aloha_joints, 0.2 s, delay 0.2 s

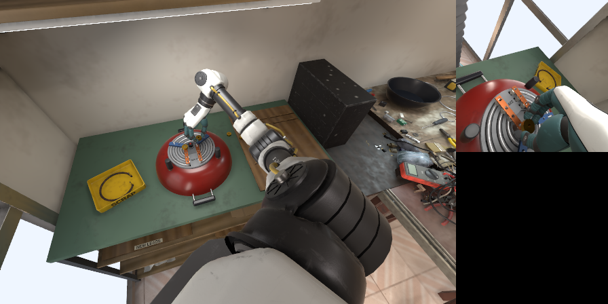R joints 29 41 79 75 -101 -71, 466 -401 174, 0 1 -100, 27 96 1, 17, tips 16 30 125, 24 61 125, 7 63 125, -10 43 55, -22 42 51. Torso joints 455. Base. Head -51 51. Camera 39 -65 732, 40 -49 -78, -78 -63 0
[0.503, 0.711, 1.387, 1.313, -1.770, -1.236, 0.18, 0.016, 0.030, 0.125, 0.024, 0.061, 0.125, 0.007, 0.063, 0.125, -0.010, 0.043, 0.055, -0.022, 0.042, 0.051, 0.455, 0.000, 0.000, 0.000, -0.890, 0.888]

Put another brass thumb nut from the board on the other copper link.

[0.587, 0.626, 1.279, 1.229, -1.892, -1.432, 0.02, 0.017, 0.041, 0.122, 0.023, 0.057, 0.124, 0.006, 0.058, 0.123, -0.010, 0.043, 0.055, -0.022, 0.042, 0.051, 0.455, 0.000, 0.000, 0.000, -0.890, 0.888]
